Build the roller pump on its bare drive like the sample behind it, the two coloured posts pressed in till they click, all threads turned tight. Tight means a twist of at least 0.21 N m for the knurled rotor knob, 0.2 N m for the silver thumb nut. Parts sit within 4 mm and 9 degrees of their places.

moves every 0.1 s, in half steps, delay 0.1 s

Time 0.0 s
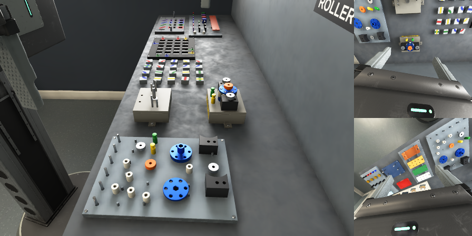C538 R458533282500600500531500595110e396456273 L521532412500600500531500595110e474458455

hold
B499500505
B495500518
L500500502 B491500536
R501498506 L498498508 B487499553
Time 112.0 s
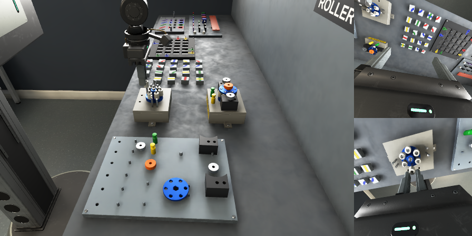C538 R472589408500600500496500400015e463497352 L497532467500600500496500600110e438458491

R500542500
R500538500
R500524500
hold
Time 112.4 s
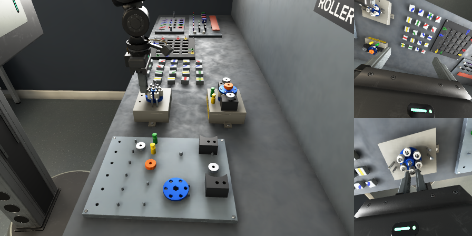C538 R472597408500600500496500400015e464502353 L497532467500600500496500600110e438458491

hold
hold
hold
R500500500500500500510
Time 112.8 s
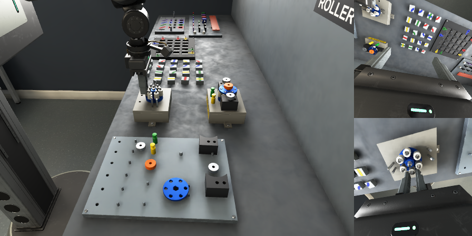C538 R472597408500600500496500400015e464503353 L496532467500600500496500600110e438458491

R500500500500500500505
hold
hold
hold
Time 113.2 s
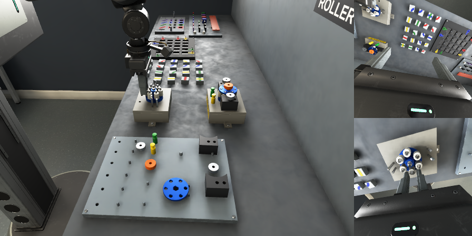C538 R472597408500600500496500400020e464503353 L497532467500600500496500600110e438458491

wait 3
R498480500
R498458498e495464495
R501428496e490442490
R503416486
R513432452
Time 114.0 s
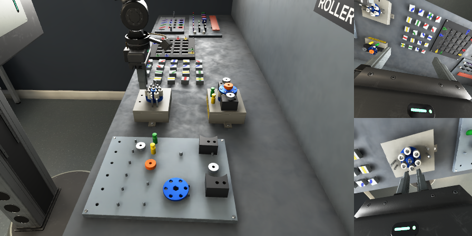C538 R472590408500600500496500400020e463497352 L497532467500600500496500600110e438458491

R527460414500498500540
R534488388500498500540
R537496381500500500540
R535502382500500502535
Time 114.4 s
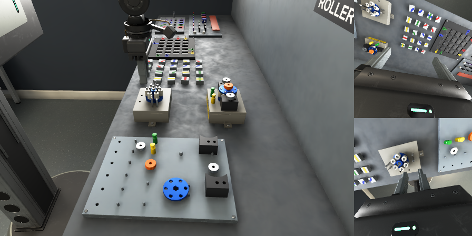C538 R476580395500600500497500400034e462490339 L496532467500600500496500600110e437458491

R532502386e485496408
R532506386e483498411
R532510386e480502415
R534518386500498498500e479510421
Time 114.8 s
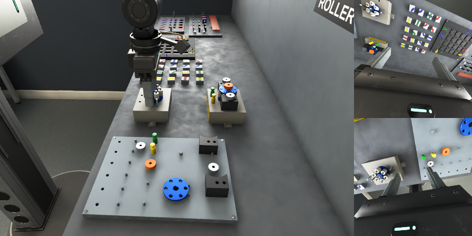C538 R482581375500600500497500400069e459490319 L497532467500600500496500600110e438458491

R534522386
R534528386
R533534390
R530544396
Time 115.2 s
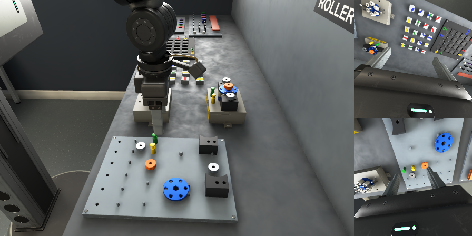C538 R489584352500600501498501400069e455493304 L497532467500600500496500600110e438458491

R530552400
R528564410
R523572425498498500500
R513566454
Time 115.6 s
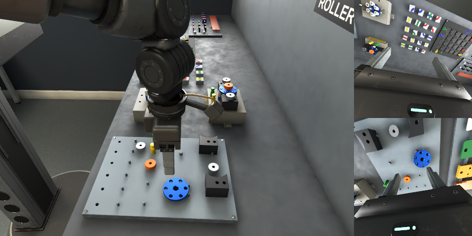C538 R496595330500600501498501400069e452500295 L497532467500600500496500600110e438458491

R507552477
R501528494e504512503
hold
hold
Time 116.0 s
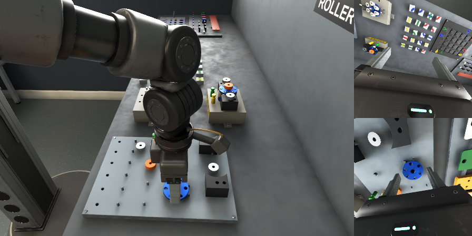C538 R498606323500600500499500400069e453506294 L497532467500600500496500600110e438458491

hold
hold
R502504500
R502508500
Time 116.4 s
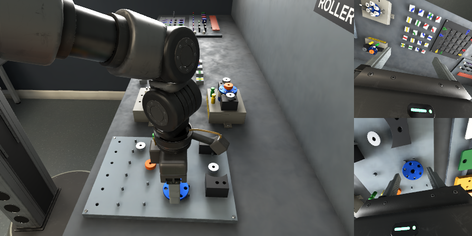C538 R497606323500600500499500400069e453506294 L497532467500600500496500600110e438458491

R502514500
R500516500
R500518500
R500516500
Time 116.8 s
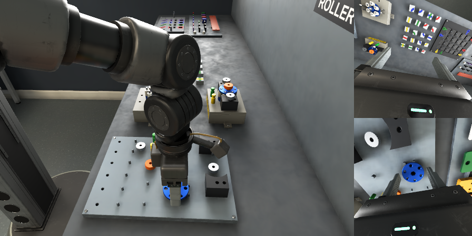C538 R498608324500600500499500400069e453507294 L497532467500600500496500600110e438458491

hold
R498504500
hold
R500500500500500500460
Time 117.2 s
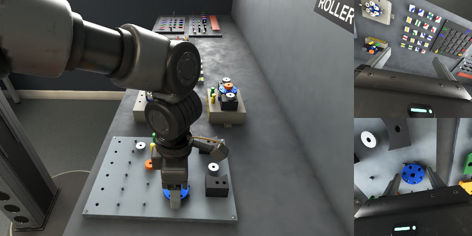C538 R498610324500600500499500400069e454509295 L497532467500600500496500600110e438458491

R500500500500500500460
R500500500500500500460
hold
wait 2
R500500500500500500460
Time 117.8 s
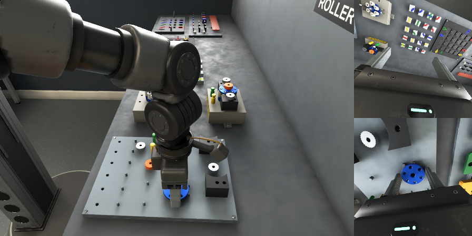C538 R498610323500600500499500400057e454509295 L497532467500600500496500600110e438458491

R500500500500500500490
R500500502500500500490
R500500502500500500490
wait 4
R500480502
R498460508500502500500
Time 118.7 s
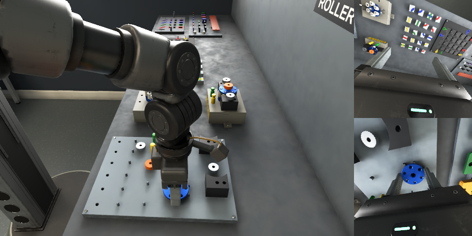C538 R498610324500600500499500400057e454509295 L497532467500600500496500600110e438458491

R494438529
R487430555
R483432578500502500500
R480444592
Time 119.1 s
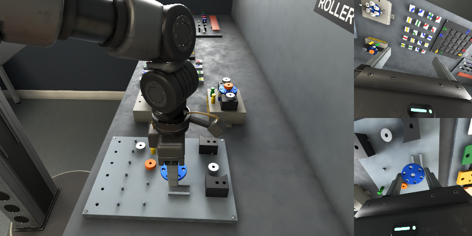C538 R497600329500600500498500400057e453503295 L497532467500600500496500600110e438458491

R478456602e518468552
R477464608e522472563
R477474610500502502500e523480570
R476480612
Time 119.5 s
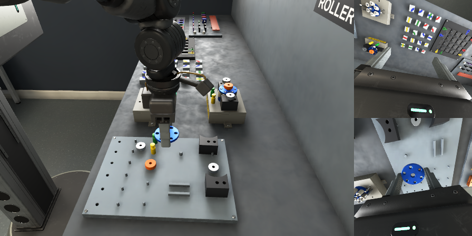C538 R492590350501600500497500400057e457497305 L497532467500600500496500600110e438458491

R476486614500502500500
R476490612500502500500
R476494614502502500500
R476498614502502500500
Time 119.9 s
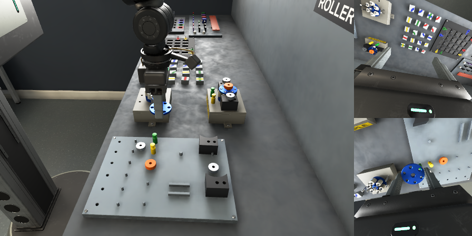C538 R487588372500600499495499400057e461495320 L497532467500600500496500600110e438458491

R476498612
R476500612500502500500e508504597
R475502607500502500500e502500596
R479506598
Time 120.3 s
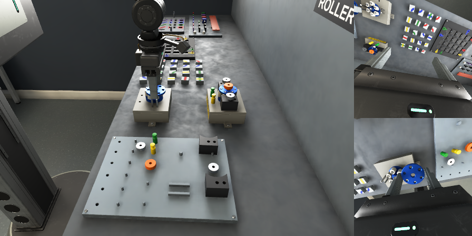C538 R483588394500600500494500400057e463496338 L497532467500600500496500600110e438458491

R484512574500502500500
R489518547
R496514522
hold
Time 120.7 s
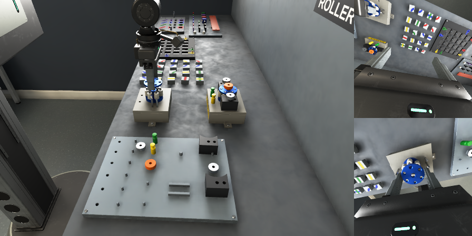C538 R479590408500600499493499400057e463498353 L496532467500600500496500600110e438458491

hold
hold
hold
R498506500500502500500
R498514500
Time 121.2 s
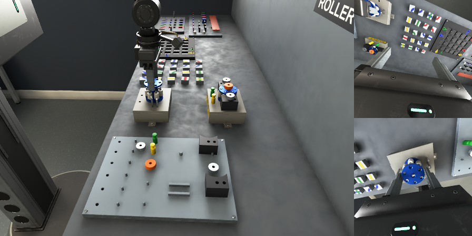C538 R479591408500600500493500400057e463499354 L497532467500600500496500600110e438458491

R498518500
R500518500
R500516500500502498500
R500516500
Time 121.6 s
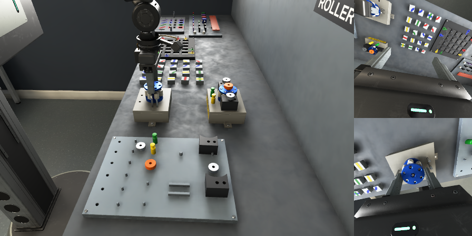C538 R479594408500600500492500400057e463501354 L497532467500600500496500600110e438458491

hold
hold
hold
R498500500500500500510
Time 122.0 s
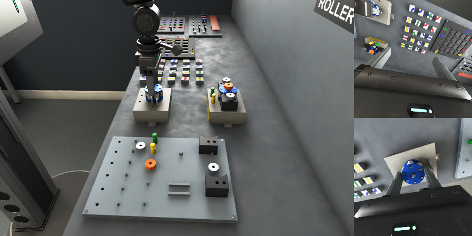C538 R479596408500600500491500400057e464503354 L497532467500600500496500600110e438458491

R498500500500500500507
hold
hold
hold
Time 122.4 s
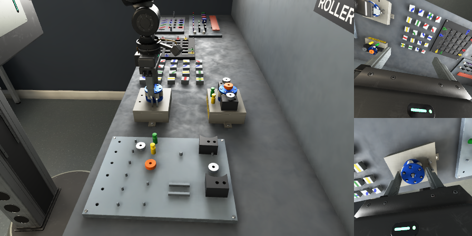C538 R479596408500600500491500400064e464503354 L497532467500600500496500600110e438458491

hold
R500482500
R500460498500496500500
R501434496500482500500
R499422485500468500500
R501436453500456500500
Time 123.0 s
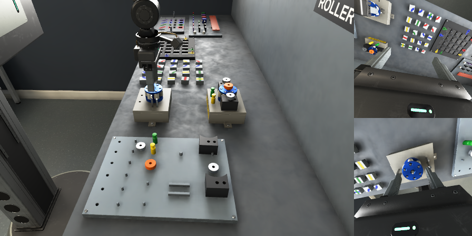C538 R479591408500600500493500400064e463498353 L497532467500600500496500600110e438458491

R502462415500450502474
R503486391500446502500
R506496385500444500500e489474398
R504502385500442500500e485478399
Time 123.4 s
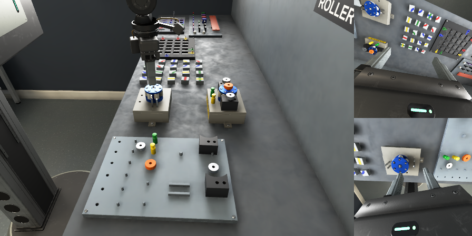C538 R480580394500600500527500404045e462489340 L496532467500600500496500600110e438458491

R502504386500440500500e482486403
R501510390500440502500e480494404
R503516391500440500500e477498410
R505524389500440500500e476504416
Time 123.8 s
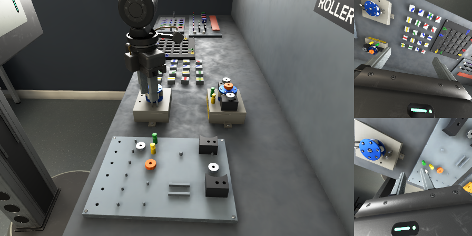C538 R480581372500600500563500422038e458486320 L496532467500600500496500600110e438458491

R505532391500442500500
R503544399498444500500
R501558409498446500500
R500574437500452500500e496558456
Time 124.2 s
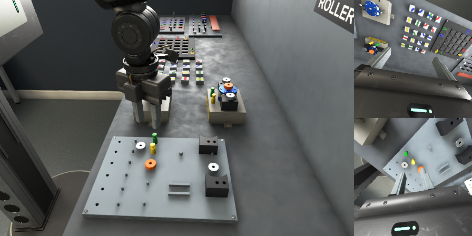C538 R482587351500600500588500452038e454489304 L497532467500600500496500600110e438458491

R501584462500458500500e505570473
R501574484500472500500
R501552496
R500526500
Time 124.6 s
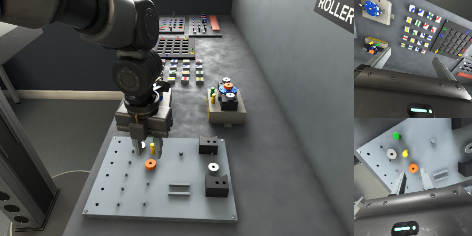C538 R482602342500600500598500479038e454500298 L497532467500600500496500600110e438458491

R498510502
hold
hold
hold
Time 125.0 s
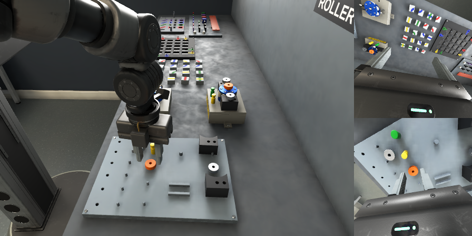C538 R482605342500600500598500480038e455502298 L496532467500600500496500600110e438458491

R502502500
R502506500
R502514500
R500520500
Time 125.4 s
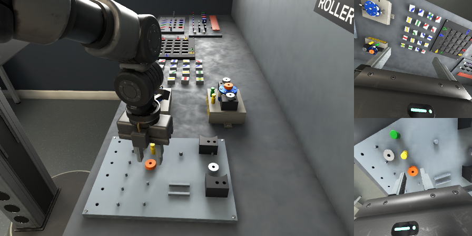C538 R482606342500600500598500479038e455503298 L497532467500600500496500600110e438458491

R498522500
R498520500
R500512500
hold
